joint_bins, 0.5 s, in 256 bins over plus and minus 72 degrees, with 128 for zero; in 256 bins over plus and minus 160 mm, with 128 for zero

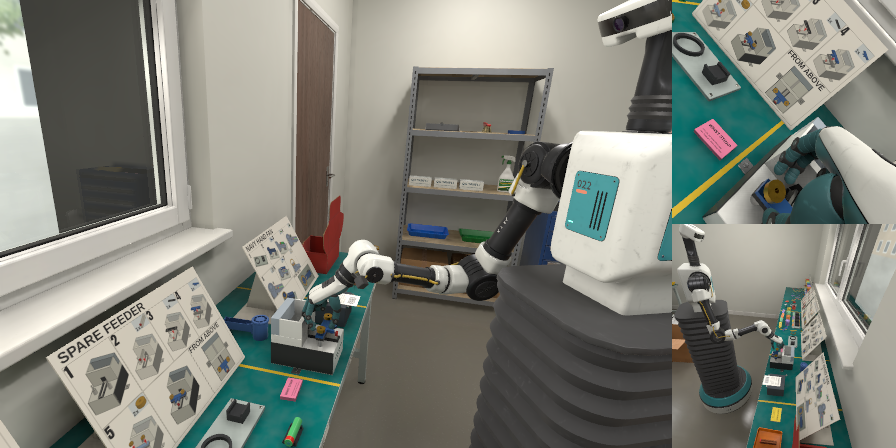R joints 5 19 98 12 -66 10, 474 -348 885, 0 -2 -100, 99 -12 0, 34, tips 15 22 124, 24 71 125, 6 70 125, -10 40 66, -22 39 60. Torso joints 451. Base. Camera 623 529 1424, -19 -94 -27, -98 18 4

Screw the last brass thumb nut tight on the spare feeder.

147 145 103 202 107 23 93 128 128 128 128 128 128 128 128 128 128 128 128 128 128 128 128 128 128 128
